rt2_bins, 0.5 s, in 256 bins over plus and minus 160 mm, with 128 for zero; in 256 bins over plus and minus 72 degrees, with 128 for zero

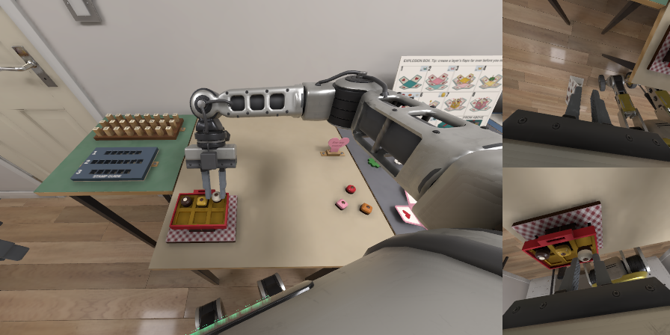R 351 -17 901, -50 17 -85, -32 -95 0, 25. L 321 339 956, 0 0 -100, -33 -94 0, 18. Base. Head -20 50. Camera 112 -26 1267, 60 -22 -77, -34 -94 0

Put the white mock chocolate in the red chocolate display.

0 128 128 112 128 128 128 200 128 128 128 128 128 128 213 128 128 128 128 128
